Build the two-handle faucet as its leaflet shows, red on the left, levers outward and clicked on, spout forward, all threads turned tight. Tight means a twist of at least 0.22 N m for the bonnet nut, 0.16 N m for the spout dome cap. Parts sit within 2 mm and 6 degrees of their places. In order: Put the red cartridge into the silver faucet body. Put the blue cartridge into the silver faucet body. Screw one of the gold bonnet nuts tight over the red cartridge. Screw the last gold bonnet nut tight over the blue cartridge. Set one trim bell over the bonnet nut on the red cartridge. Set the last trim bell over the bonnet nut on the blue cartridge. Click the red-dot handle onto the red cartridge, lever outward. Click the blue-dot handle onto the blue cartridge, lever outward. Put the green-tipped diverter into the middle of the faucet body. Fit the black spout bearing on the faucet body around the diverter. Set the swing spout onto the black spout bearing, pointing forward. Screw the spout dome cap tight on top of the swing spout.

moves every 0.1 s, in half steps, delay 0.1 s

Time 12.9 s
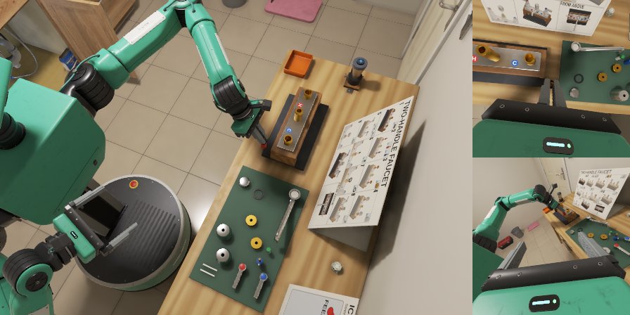C564 R418691314561536571569522431110e365738214 L507745387542588477453500412006e445695484

L555470589501514497500
L553472589499514498500
L552472588500514500500
L553472589502514499500
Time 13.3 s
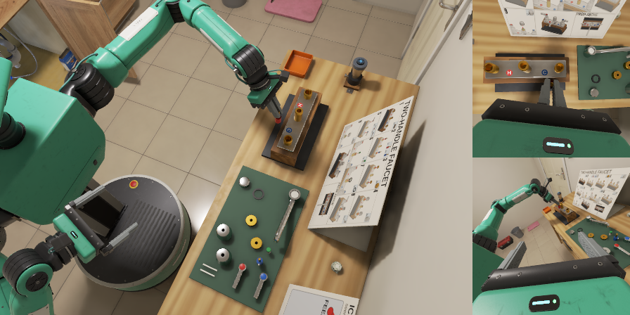C564 R418691314561536571569522431110e364738214 L520739407540587472444500417006e437697491

L552472588502514499500
L552474588502514499500
L552476588502514499500e508492493
L550484584500514500500e515492490
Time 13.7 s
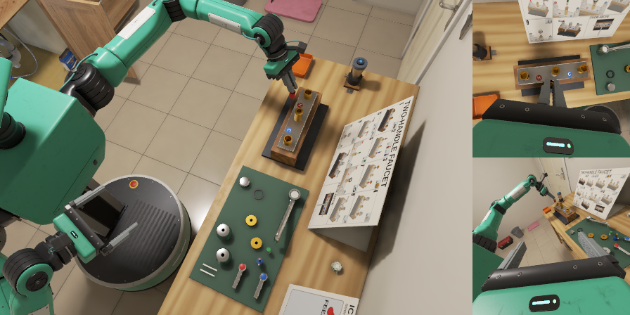C564 R418691314561536571569522431110e364738214 L533733427537588468435500424006e434698493

L541512567500510500500e510498490
L528542547502506499500
L514544522501504497500
L501534506
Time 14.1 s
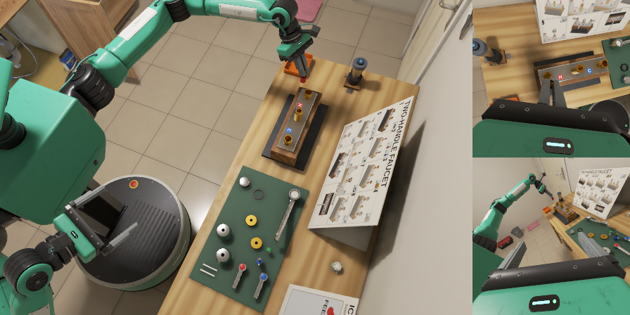C564 R418691314561536571569522431110e365738214 L542737442534588466429500430006e436698492

L496518500
hold
L497498499
hold
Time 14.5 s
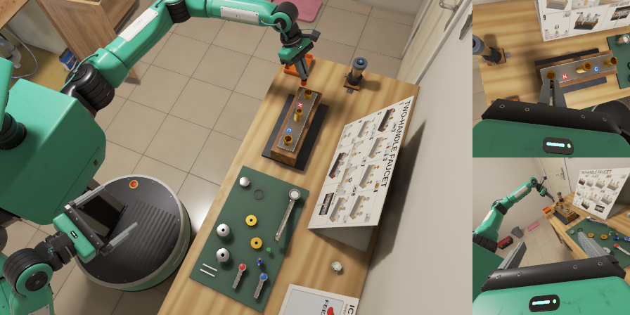C564 R418691314561536571569522431110e365738214 L543742443534587465428500430006e436699492

L499498498
L504498491
L511500483
L515508478
L517514477498500501500
